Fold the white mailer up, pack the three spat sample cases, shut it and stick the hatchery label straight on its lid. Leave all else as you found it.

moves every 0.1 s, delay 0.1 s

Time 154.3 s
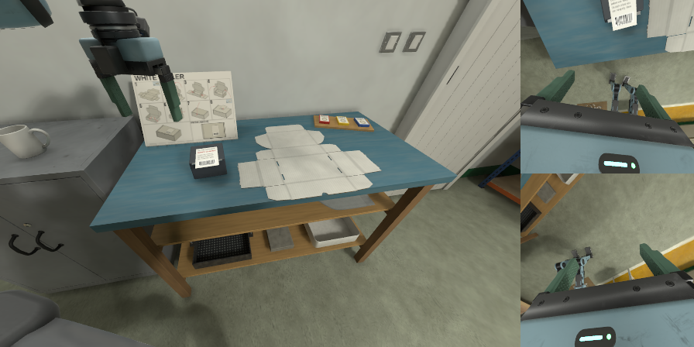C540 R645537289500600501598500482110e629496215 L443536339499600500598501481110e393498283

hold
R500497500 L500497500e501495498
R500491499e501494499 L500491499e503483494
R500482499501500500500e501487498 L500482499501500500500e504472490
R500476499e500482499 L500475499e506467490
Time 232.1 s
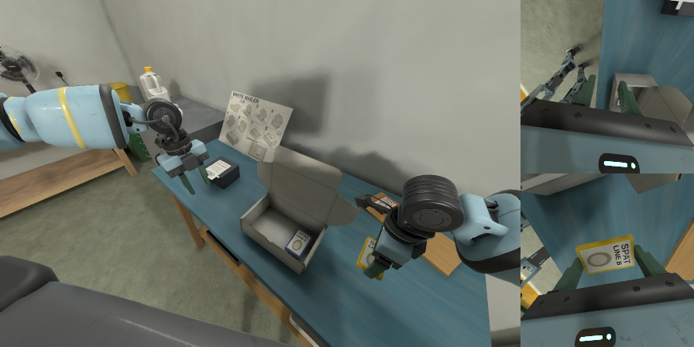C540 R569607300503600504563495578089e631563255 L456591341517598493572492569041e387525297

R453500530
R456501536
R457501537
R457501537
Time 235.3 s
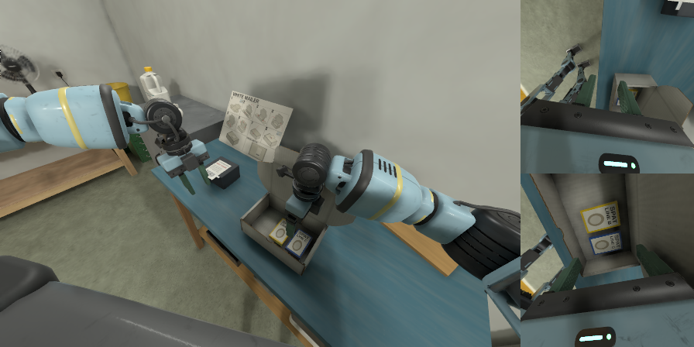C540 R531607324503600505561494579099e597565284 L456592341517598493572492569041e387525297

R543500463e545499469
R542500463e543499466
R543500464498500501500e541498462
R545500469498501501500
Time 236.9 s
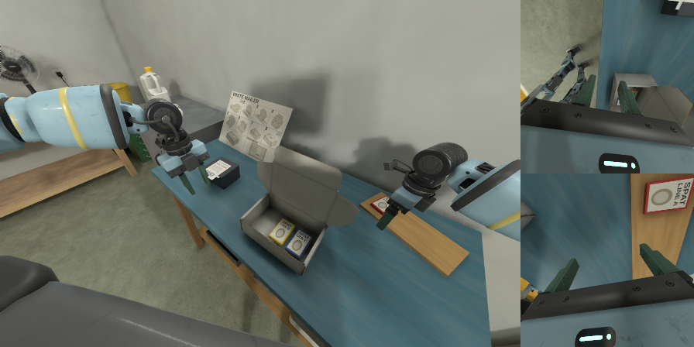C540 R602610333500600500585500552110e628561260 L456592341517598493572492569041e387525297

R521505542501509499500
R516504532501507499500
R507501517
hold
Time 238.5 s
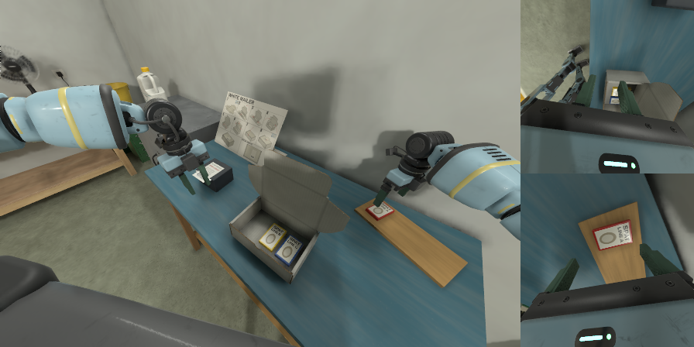C541 R610613351500600500592500540110e614560273 L456592341517598493572492569041e386525297

hold
hold
hold
hold
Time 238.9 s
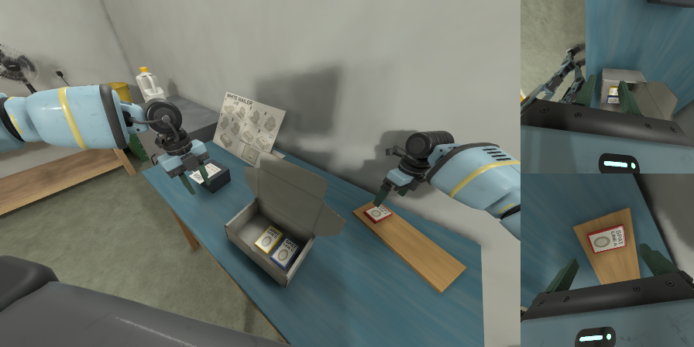C540 R611612351500600500592500540110e615560274 L456592341517598493572492569041e387525297

hold
hold
hold
R500517500500499500500
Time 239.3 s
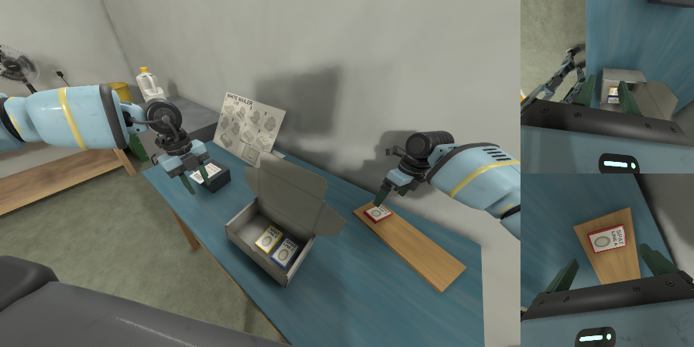C540 R611612351500600500592500540110e615560274 L456592341517598493572492569041e387525297

R501535501500498500500
R501544501500498500500
R500539501
R500530500
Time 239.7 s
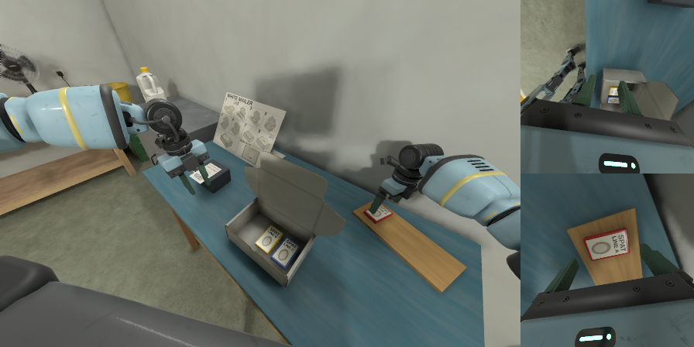C540 R611624351500600500591500542110e613565274 L456592341517598493572492569041e387525297

R500518500
R500508500
hold
hold
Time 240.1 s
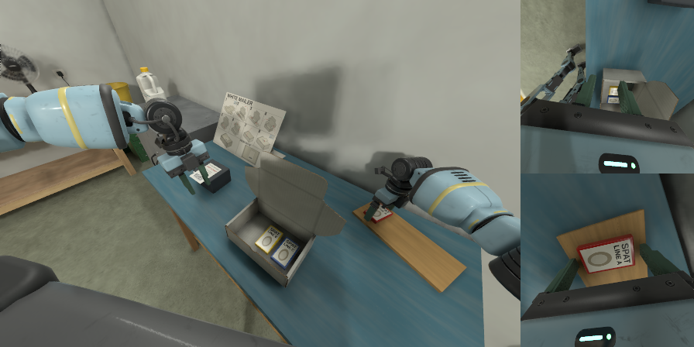C540 R611633352500600500591500542110e611569275 L456592341517598493572492569041e387525297

R500499500500499500460
R500500500500499500460
R500500500500500500463
hold
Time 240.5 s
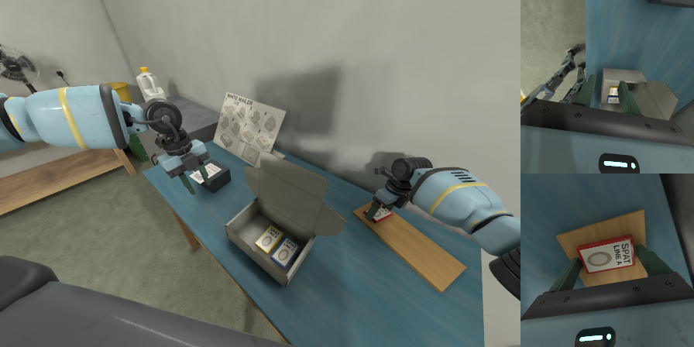C540 R611633352500600500591500543091e611569274 L456592341517598493572492569041e387525297

hold
hold
R496479495500499500500
R491460488500498500500
R484461477500496500500e528486479
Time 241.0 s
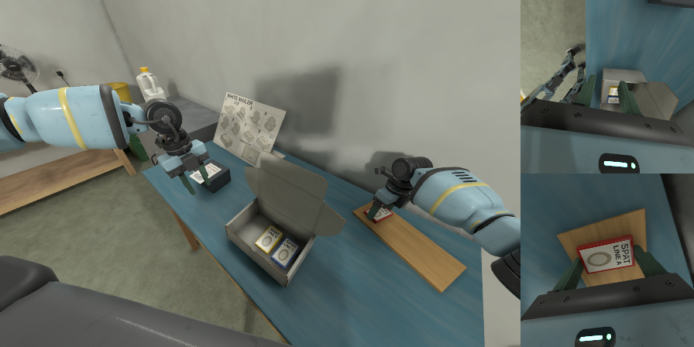C540 R610631350500600500590500543089e612568273 L456592341517598493572492569041e387525297

R478477465499494500500
R473485458499493500500
R470488455500492501500
R469490453500491500500
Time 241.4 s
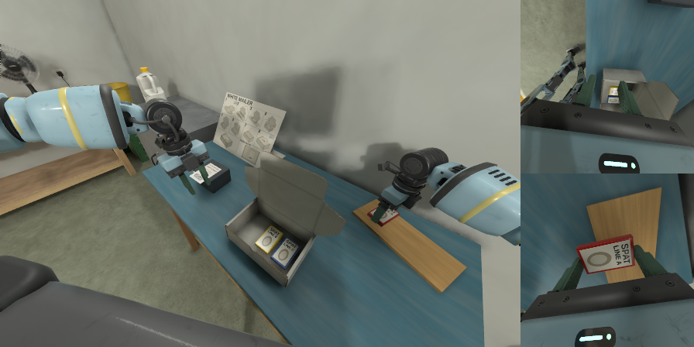C540 R602618338501600501587498549089e624565263 L456592341517598493572492569041e387525297

R469490452499492500500
R468489453499492500500e513496480
R467489454499491500500e511495484
R464490456499491500500
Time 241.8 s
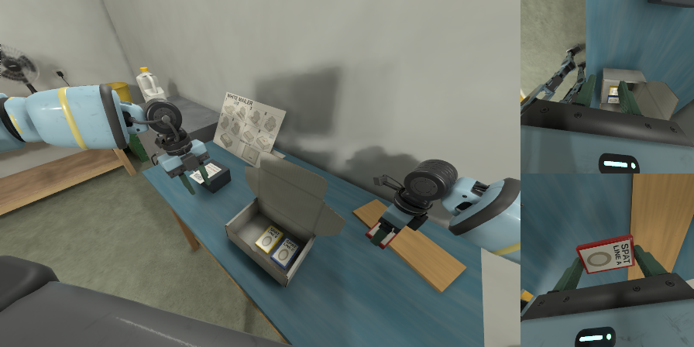C540 R590613318502600502580497560089e632565253 L456592341517598493572492569041e387525297

R461492459500492500500
R459491463500492500500
R456491465500491500500
R453492470500491500500
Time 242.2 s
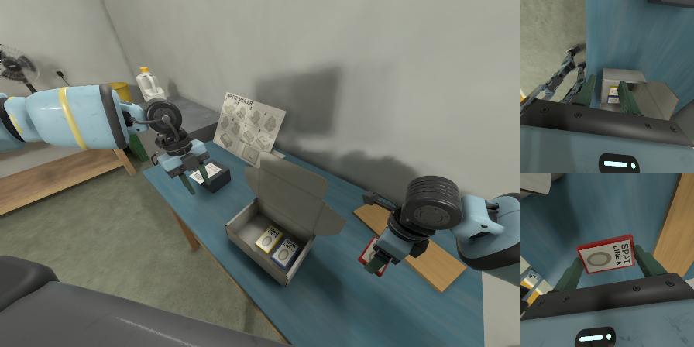C540 R574610301503600504572495569089e633565251 L456592341517598493572492569041e387525297

R450492477500492500500e478501532
R450495493499494499500e471493542
R450497511e462493546
R452499526500498500500e459489543
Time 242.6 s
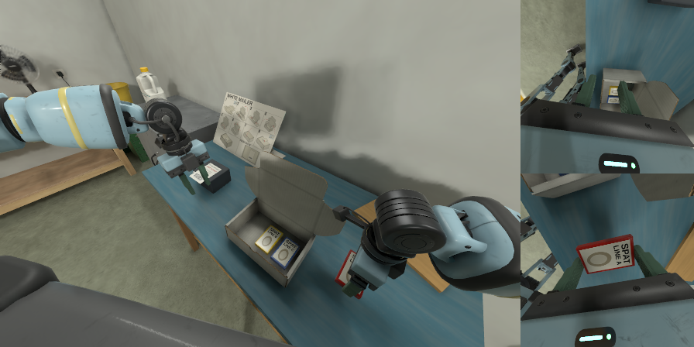C540 R554607291503600504564495577089e624565264 L456592341517598493572492569041e387525297

R455500534e460488538
R458501538e458492533
R458502538e457497528
R458500539
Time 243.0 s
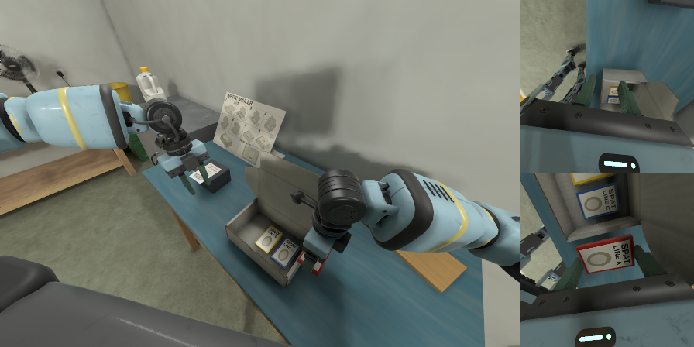C540 R534606303504600503562495578089e606561280 L456592341517598493572492569041e387525297

R458500538501500500500
R457501539
R458501539502500500500
R459504539
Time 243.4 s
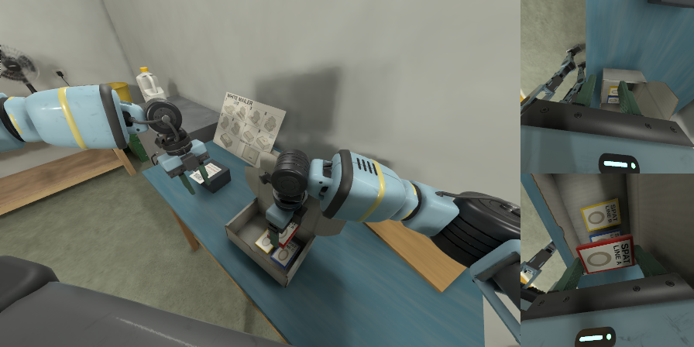C540 R515607319504600503562496578089e585560290 L456592341517598493572492569041e387525297

R460508538
R467522531
R478538521
R489550511
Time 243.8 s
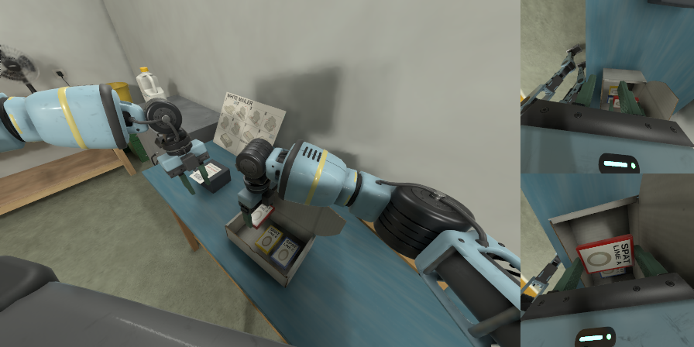C540 R498611333504600503562495578089e563560293 L456592341517598493572492569041e387525297

R497555504
R501545501
R501529500
R501515501501500500500
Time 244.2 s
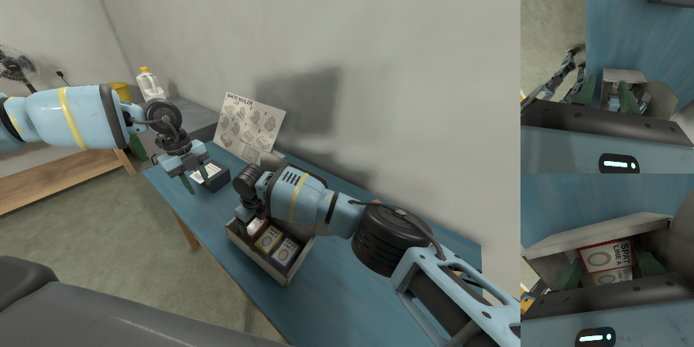C540 R495632336504600503563495578089e557570290 L456592341517598493572492569041e387525297

hold
hold
hold
R501504500501500500510
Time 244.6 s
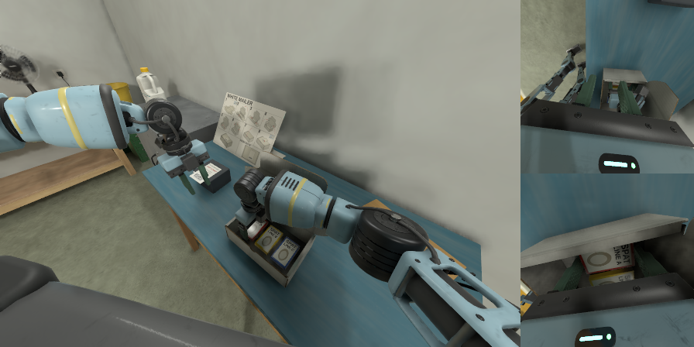C540 R495635336503600503563496578089e556572290 L456592341517598493572492569041e387525297

hold
hold
hold
R501499501
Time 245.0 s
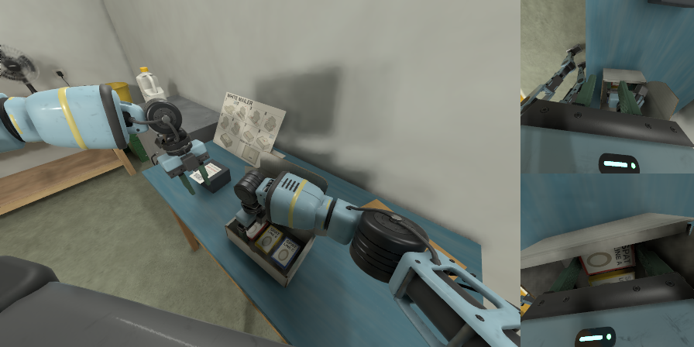C540 R495636336503600504562495578099e557572289 L456592341517598493572492569041e387525297

R500485501
R500464500
R500452500
R501450499500500500460e506473507
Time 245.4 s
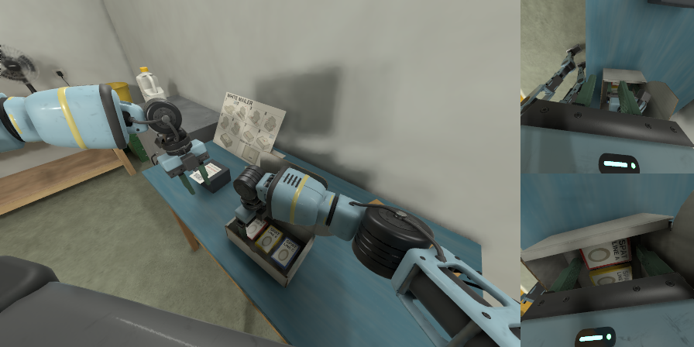C540 R495628336503600504562495578099e558569290 L456592341517598493572492569041e387525297

R506453493500499500460
R514459485500496500460
R524469476500493501460
R530479470501491502473
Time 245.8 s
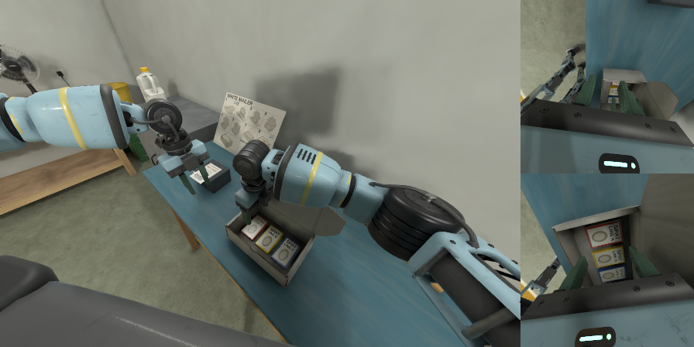C540 R498609333503600505560494579067e565560293 L456592341517598493572492569041e387525297

R533486466501491502500
R534488465501490502500
R534488465501490502500
R533488465500490501500
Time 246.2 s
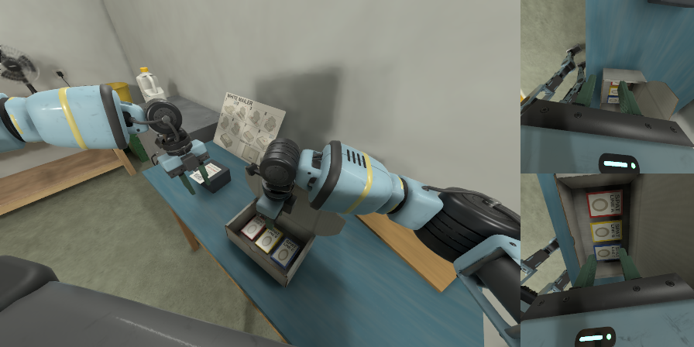C540 R512601320499600509549493587040e585560290 L456592341517598493572492569041e387525297

R523492475500493501500
R510497489
R502501497499499500500
Re500497501
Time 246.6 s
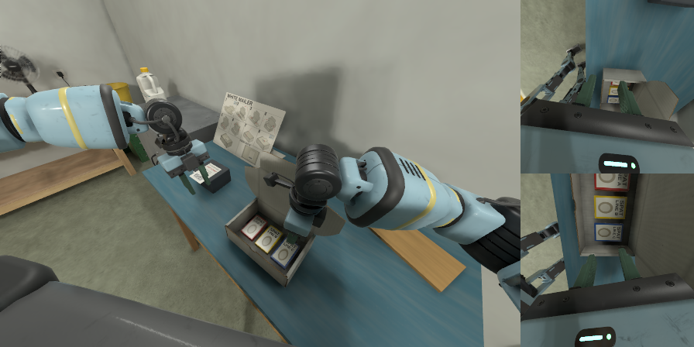C540 R522597310496599510541492591040e597560285 L456592341517598493572492569041e387525297

hold
hold
hold
B500502499
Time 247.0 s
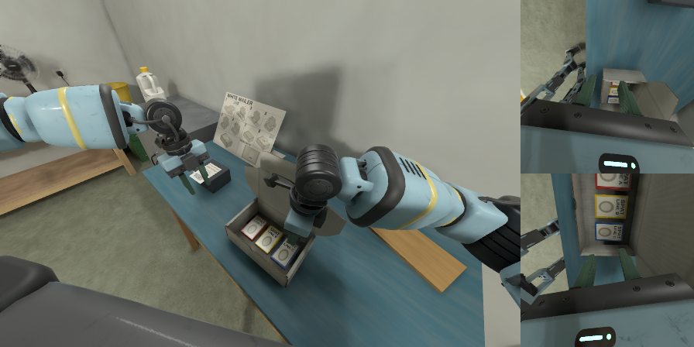C540 R522597310496599510540493591040e597559285 L456592341517598493572492569041e387525297

B499505496
B498509492
B498514488
R499500500 B498518484
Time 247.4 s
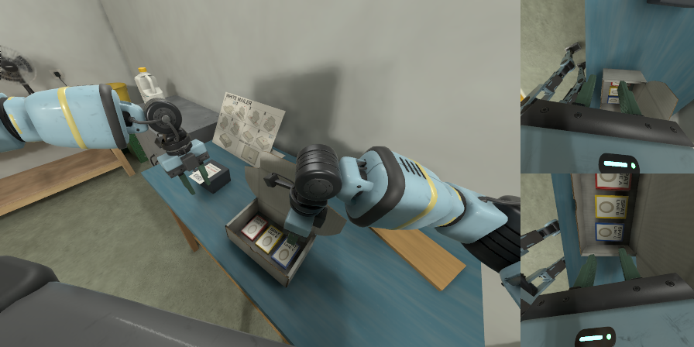C540 R522597310496599509540493591040e597559285 L456592341517598493572492569041e386525297

B497522480
B496526478
B496529475
B496532473
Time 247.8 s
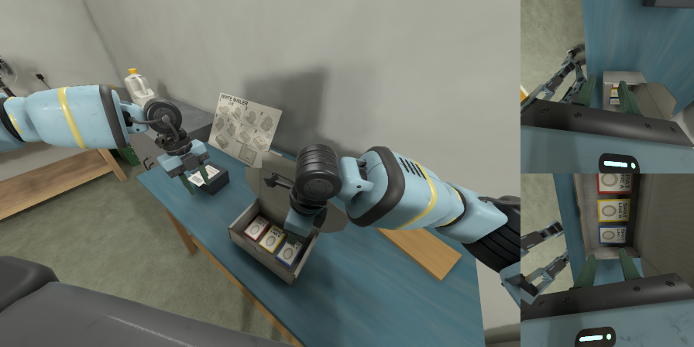C540 R522597310496599509540493591040e597559285 L456592341517598493572492569041e386525297

B495534471
B495536469
B495538467
B495538467
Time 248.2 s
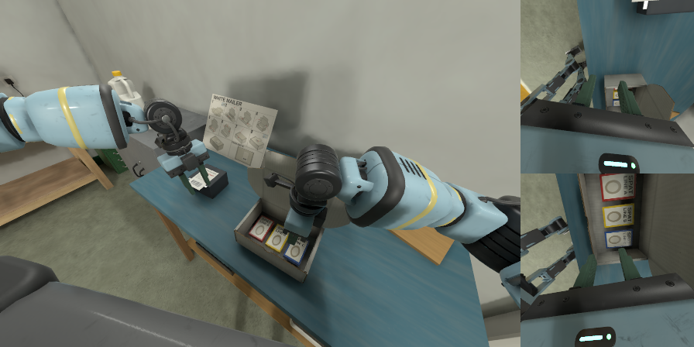C540 R522597310496599510540493591040e597559285 L456592341517598493572492569041e387525297

B495539466
B495538467
B495537468
B495536469
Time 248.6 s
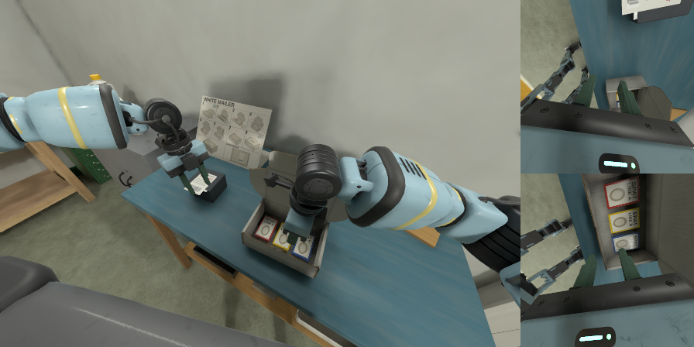C540 R522597310496599510540493591040e597559285 L456592341517598493572492569041e387525297

B496534471
B496532473
B496528475
B496525478
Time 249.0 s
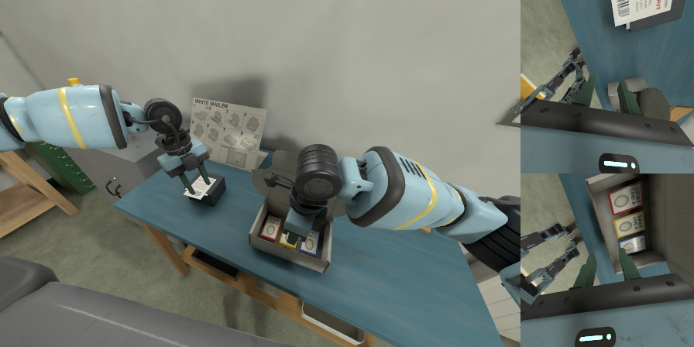C540 R522597310496599510540493591040e598559285 L456592341517598493572492569041e387525297

B497521481
B498518484
B498514488
B498509492
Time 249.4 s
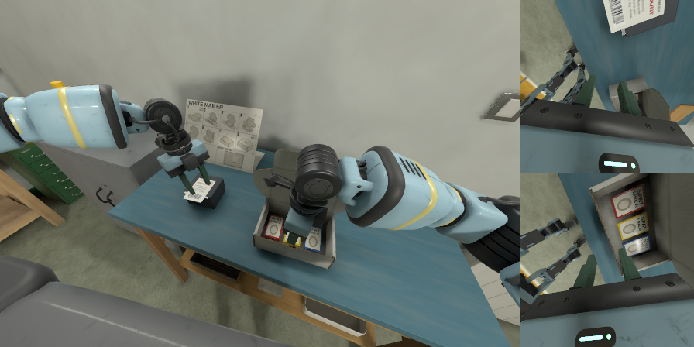C540 R522597310496599510540493591040e598559285 L456592341517598493572492569041e387525297

B499504496
hold
hold
hold
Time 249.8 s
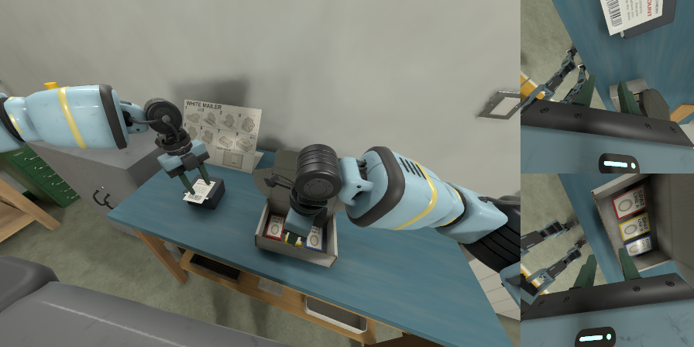C540 R522597310496599510540493591040e597559285 L456592341517598493572492569041e387525297

hold
hold
hold
hold
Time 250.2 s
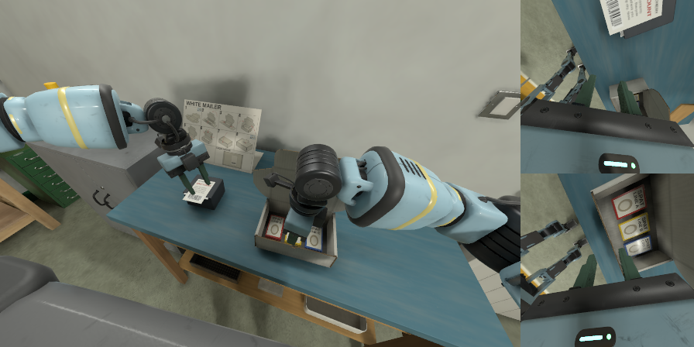C540 R522597310496599510540493591040e597559285 L456592341517598493572492569041e387525297

R518496505501499505500 L511497506498496499500
R536491510502498510500 L523493511497491498500
R547489512502497512500 L530492513496489498500
R546489512502497512500 L529492513496489498500
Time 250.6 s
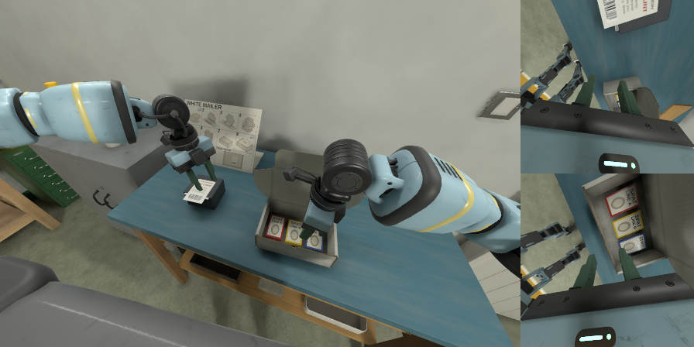C540 R532595313487599511539495592040e607559280 L462590344520598492566493575041e391524300

R543489512503497512500 L527492513497490498500
R543488512503497512500 L527492514497489498500
R544488512503498512500 L527493514496489498500
R545489512503498512500 L528492513496490498500e524496510
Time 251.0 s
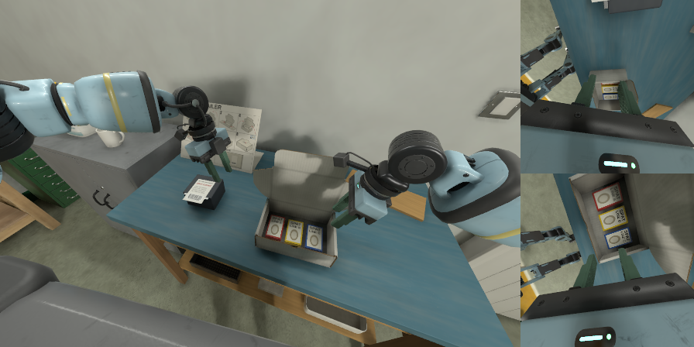C540 R551590318470594514535498594040e624561265 L474587350524597490553496585041e401523306

R545489513503497511500 L528492513497490498500e525495509
R544488513502497511500 L527492514497489498500
R543488515503498512500 L527493514497489497500
R540492520503498512500 L527499512496490498500
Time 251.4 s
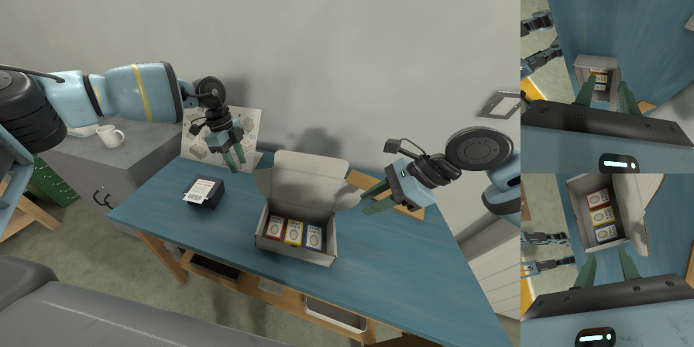C540 R570585324453587515531500595040e633561253 L486583356528595489539499592041e411522310

R529498531503497512500 L526505510497492498500
R513506538503497510500 L522512506498494498500
R493521531502498506500e485511520 L517522503499496499500
R478530519501499503500e487513514 L514526501500497500500
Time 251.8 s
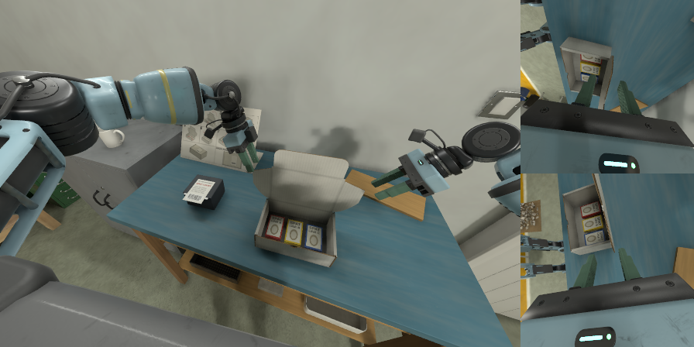C540 R580585337439577516527502596040e631563254 L496587359532594489528502596041e421525314

R476530510e490513509 L512526498
R482521505 L509521497
R491511502 L505512498
hold
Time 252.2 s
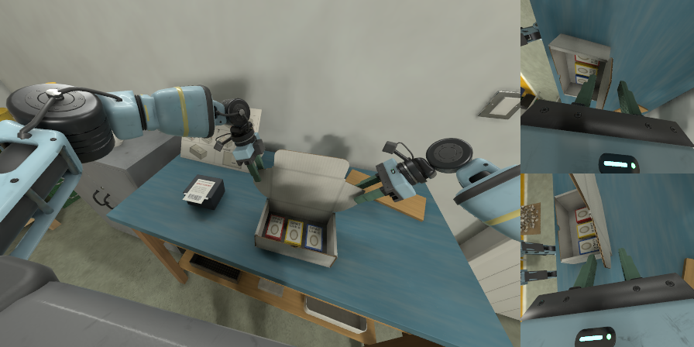C540 R571596341437576515526502597040e627568259 L501596359532594489527502596041e425529315

hold
R500500500500500500460 L499501500500500499460
R500500500
L500500500
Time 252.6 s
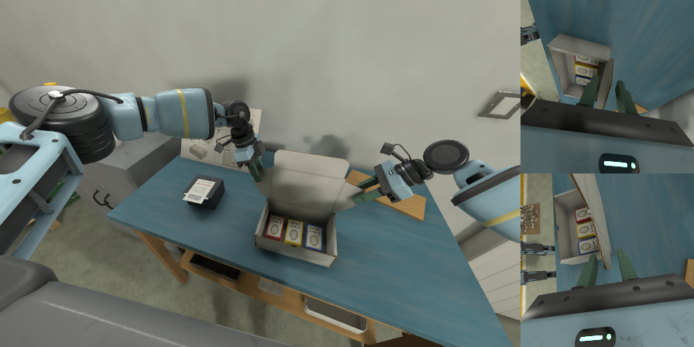C540 R571596341437576516526502596028e626569259 L501597359533594489527502596025e425530316

hold
hold
hold
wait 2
R499500497499508499500 L500500498500492501500
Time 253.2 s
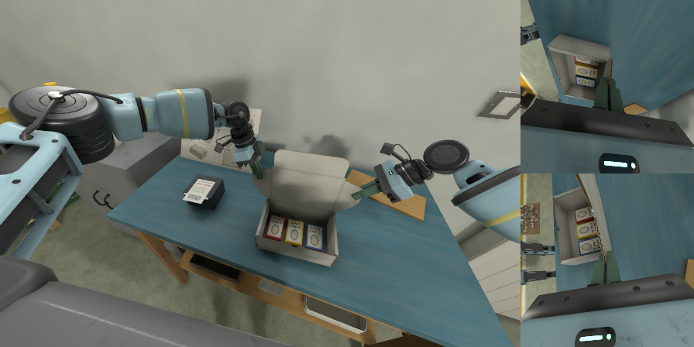C540 R571596341437576516526502597002e627568259 L501597359533594489527502596003e425530316

R497500495499516499500 L499500496500485501500
R496500492500518499500 L499499493500482501500e492484495
R496500492499518499500 L500499493500482501500
R496500494499518499500 L501500494500482501500
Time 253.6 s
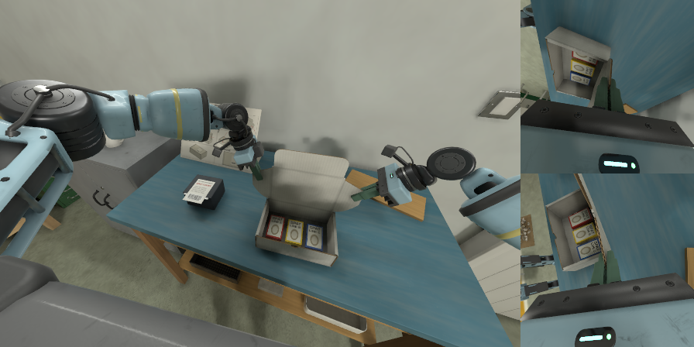C540 R570596339442577527543501590002e630569253 L500597357534594495509502600003e422527314

R495501495499518499500 L501500495500482501500
R494501494499518500500 L501500495500481501500
R494501494499518500500 L501500494500481501500
R494501495499517499500 L502500494500481501500
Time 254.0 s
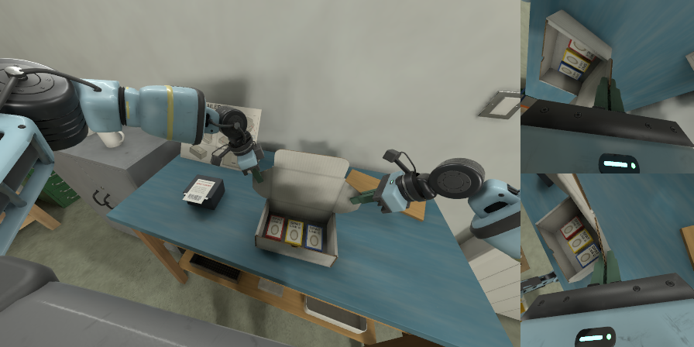C540 R569596337452577542566501575002e634568247 L501597355534594505482501598003e420521312

R493501495499518499500 L502500495499481501500e504489497
R493501495499518499500 L503500495499482501500e503493498
R493501496499517499500 L503500495500482501500e507491498
R493502497499517499500 L504500495500482501500e506492498
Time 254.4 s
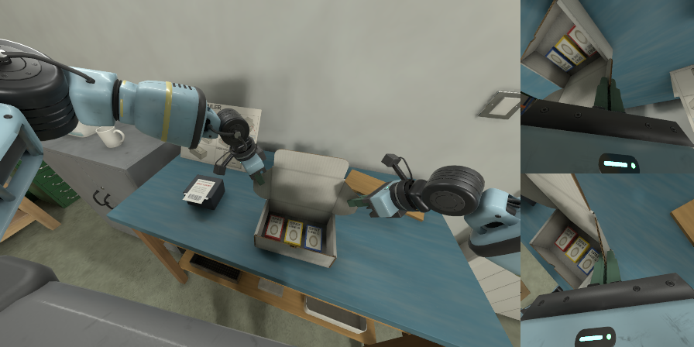C540 R567596335465577553584501554002e634568246 L501597353531594514456501590003e421516311

R492502498499517499500 L504500495499482501500e506497500
R492502498499517499500 L504501496499482501500e507499501
R492502499499517499500 L504500496499482501500e508499501
R492502499499517499500 L505501496499482501500e510496500
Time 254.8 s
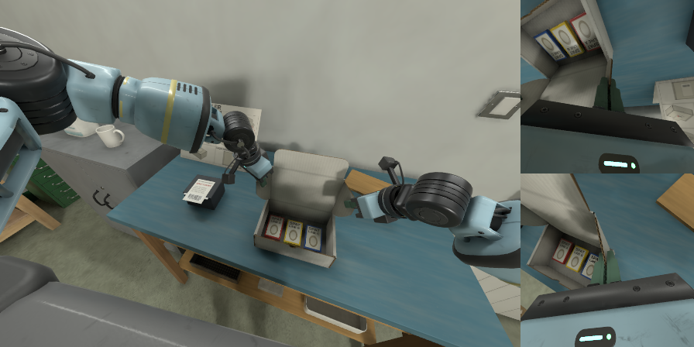C540 R564596333481577561596501529002e632570250 L503597351525594522433500575003e424513310

R492502500499517499500e486505520 L505501496499482500500
R492502500499518499500e484505521 L505501496499482500500
R491502501499518499500e481505522 L505501497499481501500e514498501
R491502502499517499500 L505501497499482501500e512504503
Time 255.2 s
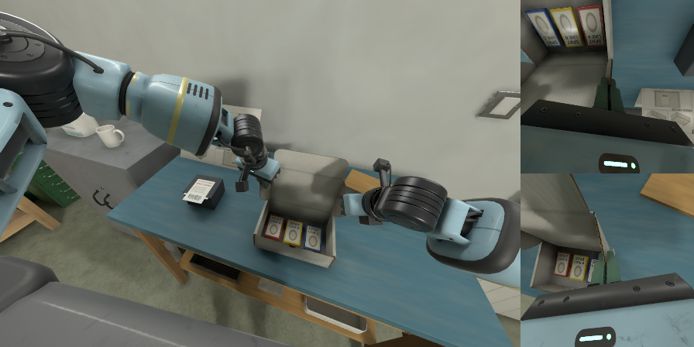C540 R561595333498577564600500502002e626573258 L504596349518594528416500554003e429510310

R492502502499517499500 L506501497499482500500e511505503
R492502502499517499500 L506501498498482500500e516500501
R492502502500516499500 L506501498499483500500e515497499
R494505497506510498500 L502504494505489498500e505500500
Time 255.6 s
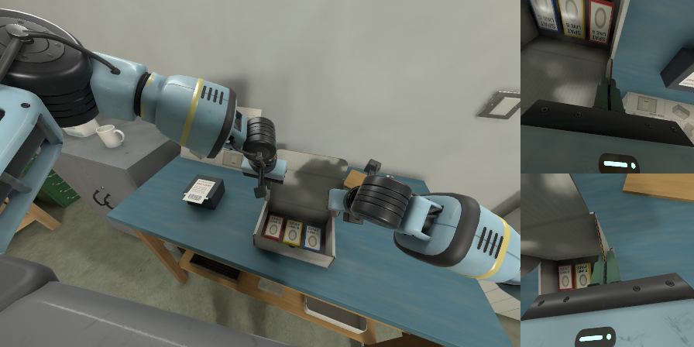C540 R558596333516577561597500475002e617575267 L507596348509594532404499529003e435510310

R495508492512502496500 L498506490511496496500e493503501
R495511488515499495500e503509495 L496509486515500495500e490506503
R496512487516499495500e503513489 L496510486516500496500e493511505
R496513489516499495500 L497511487516500496500
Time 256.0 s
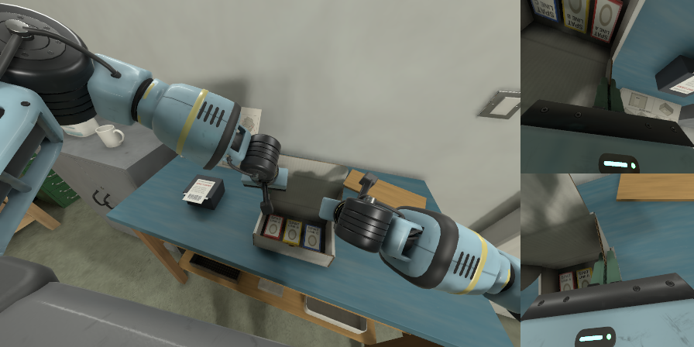C540 R556597330525565572594502466002e615578267 L506598344510587548402501519003e435510310

R496514489516499495500 L497512488516500496500
R496516489516499494500 L497513488517501496500
R497515490515499495500 L497512489515501496500
R498511493508499497500 L499507493509501498500
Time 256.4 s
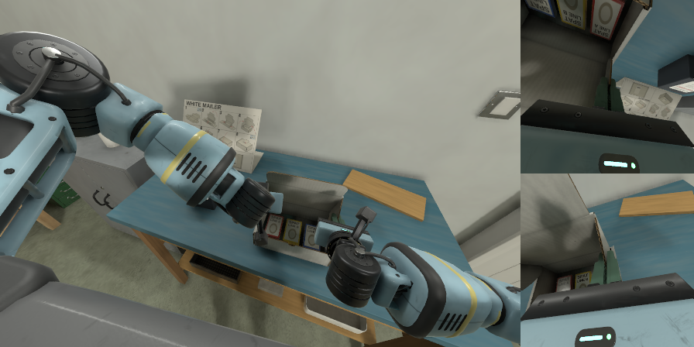C540 R555602325529542586594503467002e615585262 L505603339516570569402503520003e436517313

L501503497
R499504499498500500500
hold
L501501500499500500518
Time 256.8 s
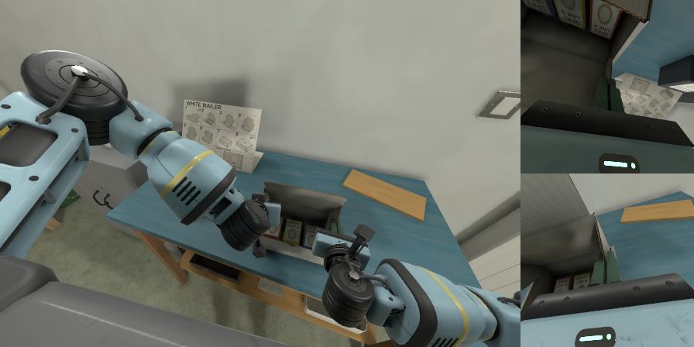C540 R555604324530533590594504467002e615588260 L504604337518564575402504521003e438520314

hold
L501500500
hold
L499497498500501501500
